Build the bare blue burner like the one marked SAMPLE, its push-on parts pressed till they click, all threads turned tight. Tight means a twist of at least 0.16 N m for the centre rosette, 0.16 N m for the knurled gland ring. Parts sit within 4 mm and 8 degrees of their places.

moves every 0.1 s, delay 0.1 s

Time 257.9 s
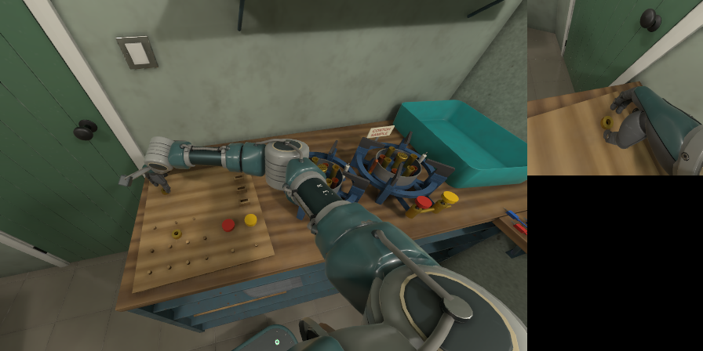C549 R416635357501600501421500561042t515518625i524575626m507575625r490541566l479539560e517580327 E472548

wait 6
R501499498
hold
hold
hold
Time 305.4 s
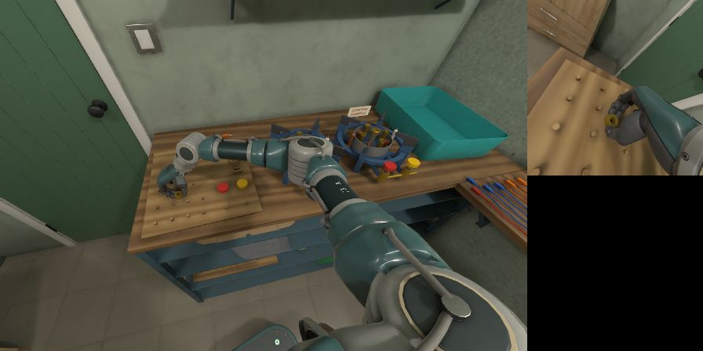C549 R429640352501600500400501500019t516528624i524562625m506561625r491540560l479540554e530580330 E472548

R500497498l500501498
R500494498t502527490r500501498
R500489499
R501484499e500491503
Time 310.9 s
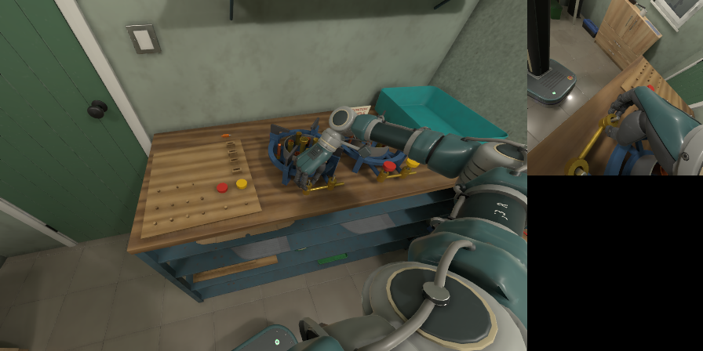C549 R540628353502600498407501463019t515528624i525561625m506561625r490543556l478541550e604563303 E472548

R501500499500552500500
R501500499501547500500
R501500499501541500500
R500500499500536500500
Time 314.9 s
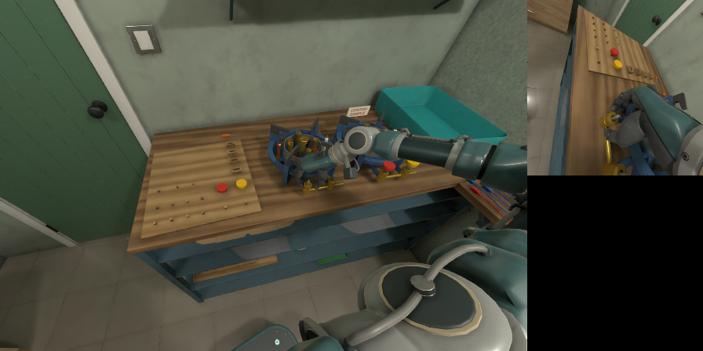C549 R541628353502600500403502525035t515522625i524572626m506571625r490540566l478539559e614553289 E472548

R498499498500448501500
R499499498500446500500e474521536
R499500498500445500500
R499499499500445500500
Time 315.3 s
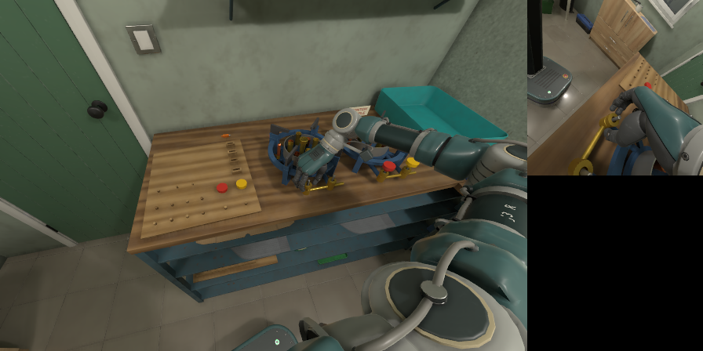C549 R541628353500600500414500449035t515522625i524572626m506571625r490540566l479539559e605562301 E472548

R500500498500446499500
R500499499500449498500
R500500499500457498500e475505520
R500500498500467499500
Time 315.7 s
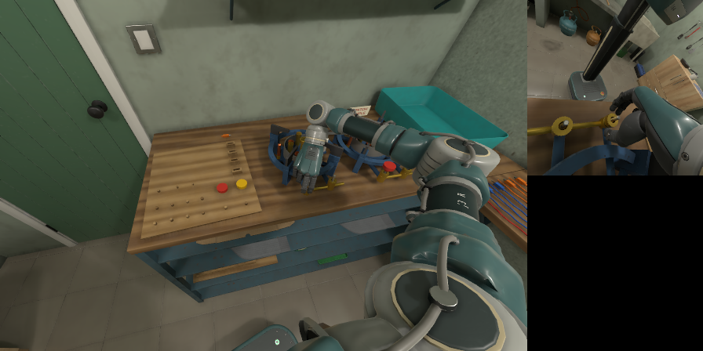C549 R541627353500600499474499403035t515522625i524572626m506571625r490540566l479539559e592568314 E472548

R501499499501481499500
hold
R500500498
hold
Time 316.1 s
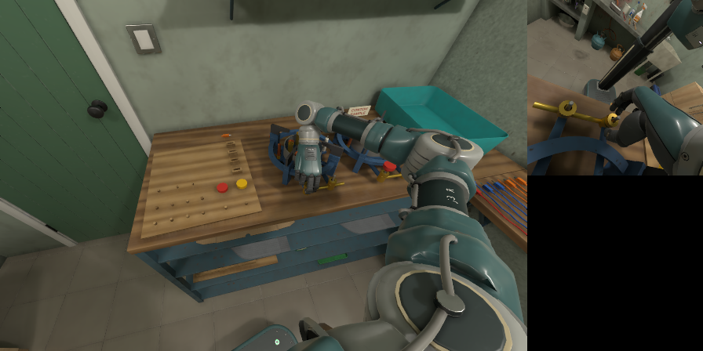C549 R541627353501600500497500400035t515522625i524572626m506571625r490540566l479539559e588568317 E472548

R499500499500500500500t500504500i500497500m500497500
R499500499500501500500t500506500i500494500m500495500
R500499498500502500500t500506500m500495500
R500499498500503500500t500506500i500494500m500494500
R500499498500505500500t500503500i500494500m500495500
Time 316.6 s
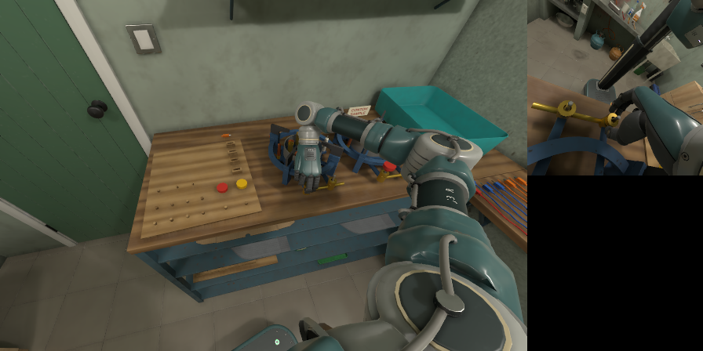C549 R541627353501600500496500400025t515527625i524567626m506567626r490540566l479539559e588568317 E472548

R499499499500509500500t500500499i500494500m500494500
R499500499500515500500t500504499i500499499m500498499
R500500499501523500500t501513496i499496498m500495497r500500499l500500499
R500499499501530500500t502522494i498492497m500492496r500500497l501500497
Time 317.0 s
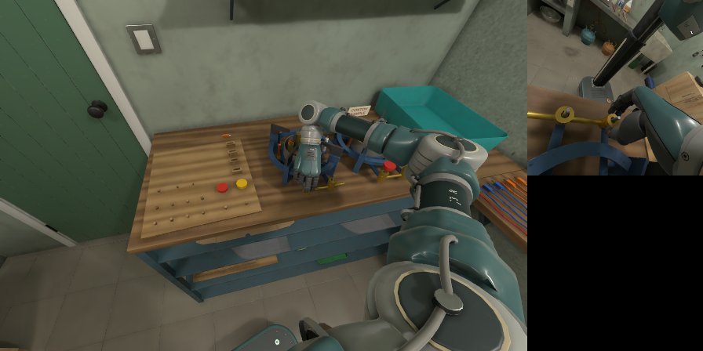C549 R541627353501600499482499402022t515527625i524563626m506564626r490540566l479539559e590568316 E472548

R500499498500539500500t504525492i498488496m499489495
R499499498500547500500r500500497l501501497
R499499498500552500500t504523492m499488495r500500497l501500498
R499499498501555500500l500500498
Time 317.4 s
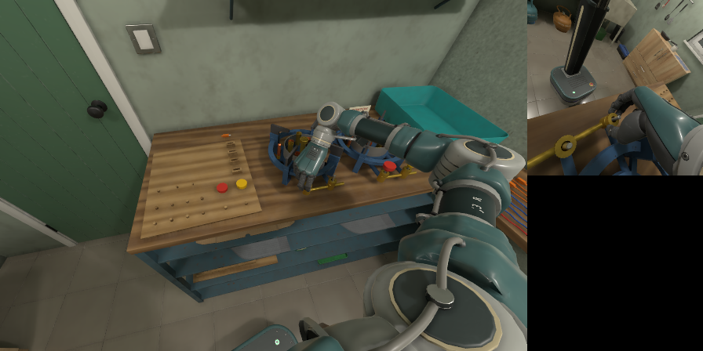C549 R541628353501600499432500427018t514530624i524563625m506564625r491540563l479539556e599566308 E472548

R500499498501556500500r500500497l500500498
R500499499501555501500
R499499499501549501500r499500497l500501498
R500499499501542500500
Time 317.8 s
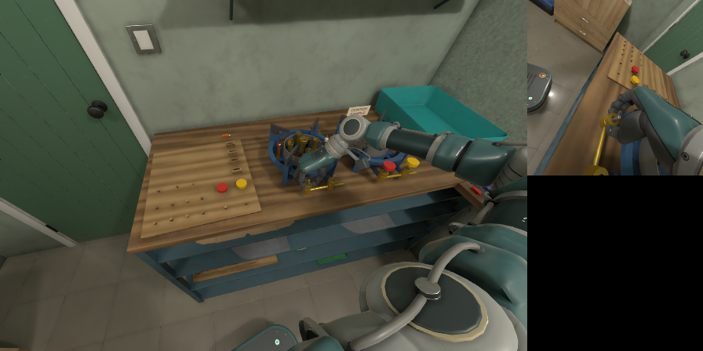C549 R541628353501600499400501501018t514530624i524563625m506563625r491540559l479540554e611557294 E472548

R500499499500537500500
R500499499500533500500t504522492i497488496r500501499l500501499e506493489
R499499499501531500500
R499499499501530500500
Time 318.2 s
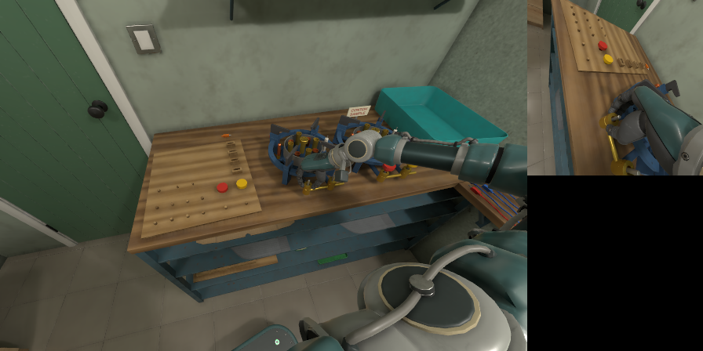C549 R541628353501600499417501555018t515530624i524563625m506563625r490540558l478541552e615551287 E472548

R499499498500530500500m500490496r500501499l500501499
R499499499500530500500
R499499499500533500500
R500499499500538500500r500502499
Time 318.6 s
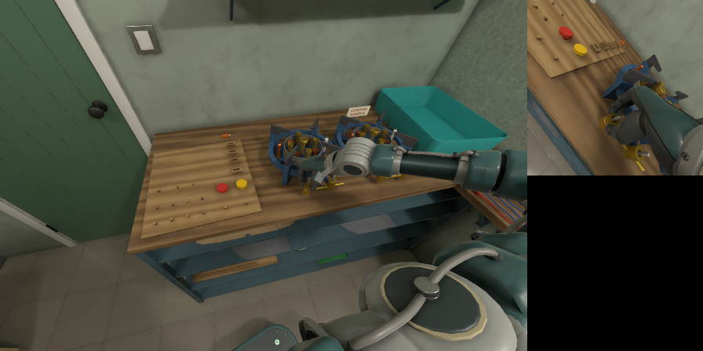C549 R541628353501600500449501586018t515530624i524563625m506563625r490541557l478542551e615551286 E472548

R500499499500545500500
R499499499500551499500
R500499499500555499500
R500499499500556499500
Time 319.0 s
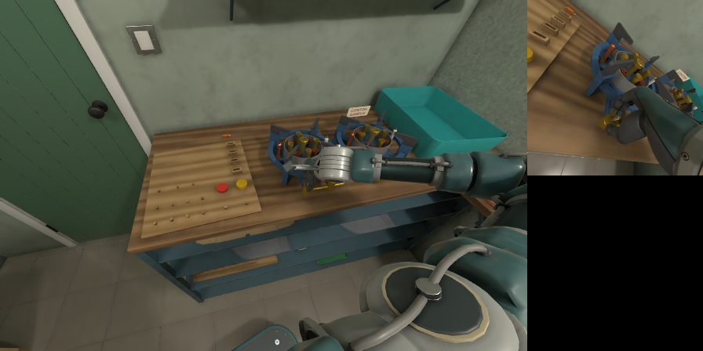C549 R541628353500600500512500599018t515530624i524563625m506563625r490543556l478542551e611558295 E472548

R500499499500551499500
R500499499500542499500e473517527
R500499499500529499500
R500499499500514499500
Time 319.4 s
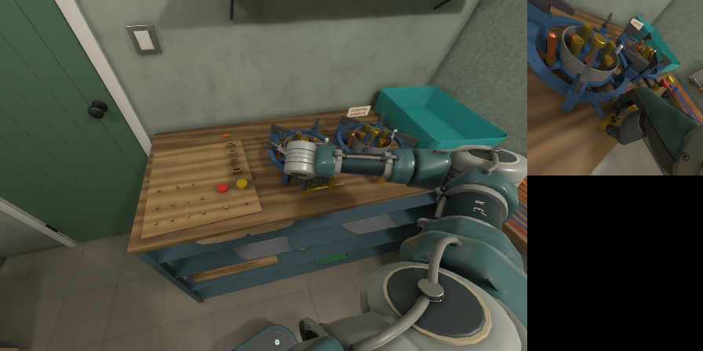C549 R541628353500600501576499565018t515530624i524563625m506563625r490543556l478542551e599568308 E472548

hold
hold
R500499499499499500500t502518495i499490497m500492497
R500499499499497500500t501507498i499496499m500497499
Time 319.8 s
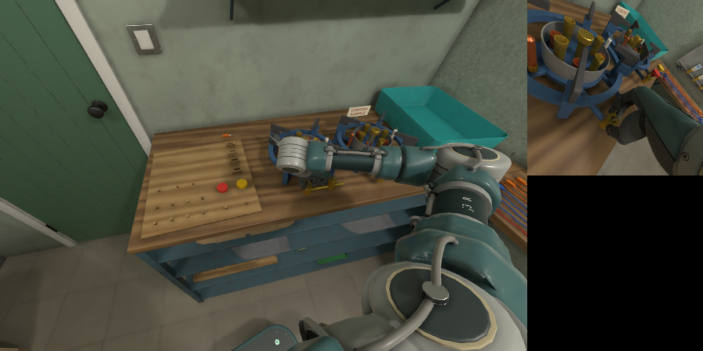C549 R541628353501600501583498555018t515530624i524563625m506563625r490543556l478542551e596569311 E472548

R500499499500492500500t500499500i500501500m500501500
R500499499500484500500t500499500
R500499498500472501500t500499500i500502500m500502500
R500499498500461501500t499499500i500503500m500503500
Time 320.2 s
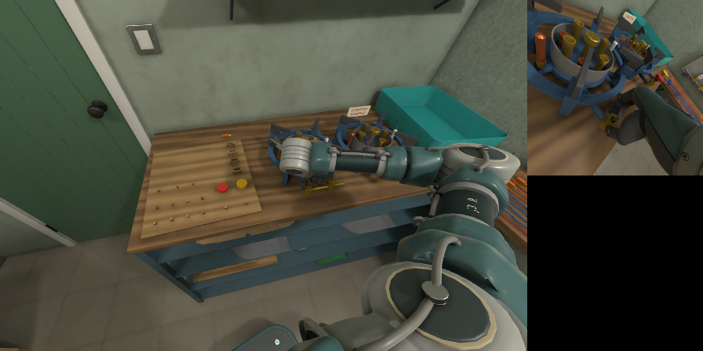C549 R541628353501600500576499566022t516527625i524564625m506564625r490543556l478542551e598568309 E472548

R500499498500453500500t499496500i500505500m500505500r500499501l500500501
R499500498500448500500t499494500i500506500m500506500r500498504l501498503
R499500498500447500500t500496500r500499503l501497504
R499499498500450501500r500498506l500499503
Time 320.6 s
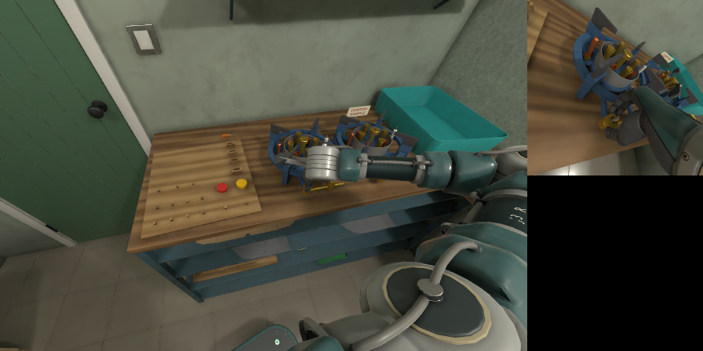C549 R541628353501600500519500598031t515524625i524569625m506569625r490542557l478542552e610559296 E472548

R500499498500456501500m501501500r500499504l500499502
R500499499500461501500l500500502
R499499499500465501500r500500502
R499499500500469501500r500500502l500500502
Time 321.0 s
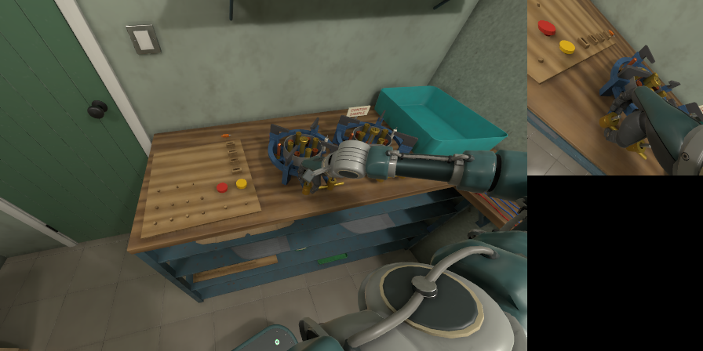C549 R541628353502600499453502588035t515522625i524572625m506571625r490540563l478540556e615551287 E472548

R500499500500471501500r500500502
R500499499501471501500r500500502l500500502
R499500499501469500500
R498500499500468500500
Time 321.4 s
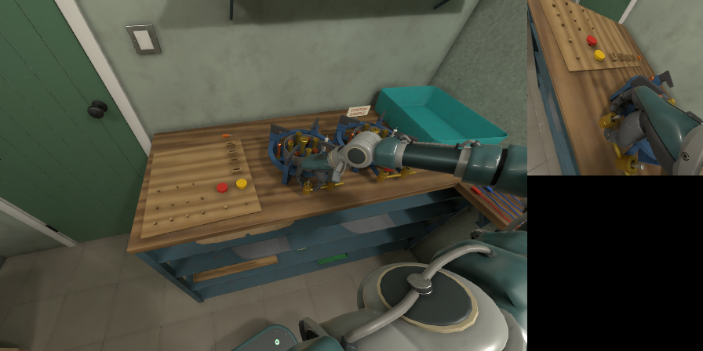C549 R541628353501600499419501559035t515522625i524572625m507572625r490540565l478539558e615550286 E472548

R498499498500463500500l501500501
R499499498500456500500
R499499498500450501500
R498499499500447501500e477522534
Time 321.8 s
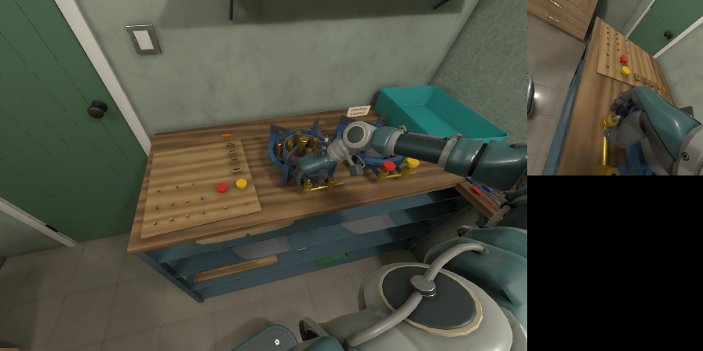C549 R541628353501600500400501506035t515522625i524572625m507572625r490540566l479539559e612556293 E472548

R499499499500445500500
R499499499500445499500
R500500498500445499500
R500500498500446499500
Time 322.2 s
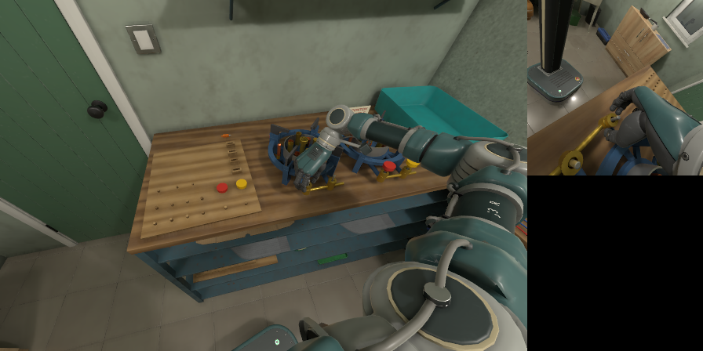C549 R541628353500600500427500432035t515522625i524572625m507572625r490540566l479540559e600565307 E472548

R500499498500452499500e472507523
R500499499500461499500
R500499499501475499500
hold
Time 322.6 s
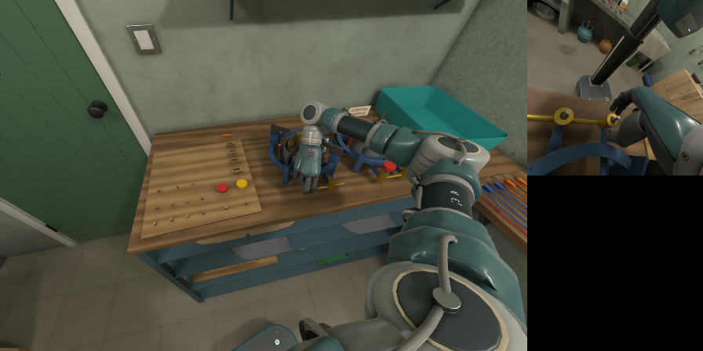C549 R541628353500600499489499401035t515522625i524572625m507572625r490540566l479540559e589569316 E472548

R500500498500498499500
hold
Rt500501500i500499500m500499500
Rt500506500i500495500m500495500
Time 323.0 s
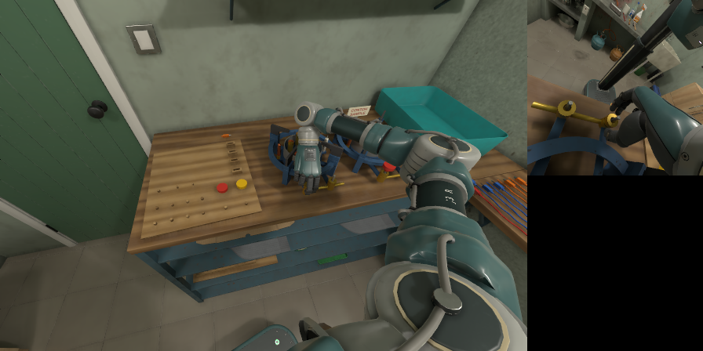C549 R541628353501600499498499400035t515522625i524572625m507572625r490540566l479540559e588569317 E472548

R500500499500502500500
R500500499501503500500t500506500i500495500m500495500
R500499499501504500500t500505500i500495500m500495500
R500499498500507500500t500505500i500495500m500495500
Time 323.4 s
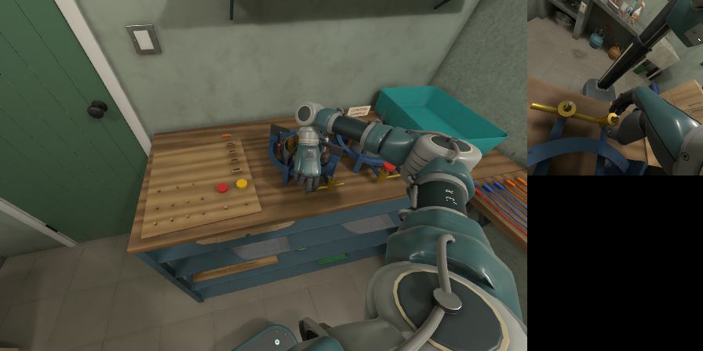C549 R541628353501600500495500400024t515527625i524566626m507566625r490540566l479540559e588569317 E472548

R500499498500512500500t500500499i500494500m500494500
R500499498500519500500t501507498i499497499m499497499
R500500499500527500500t502517495i499494498m499494497r500500497l500500498
R500500499500536500500t503525492i498491496m499491495
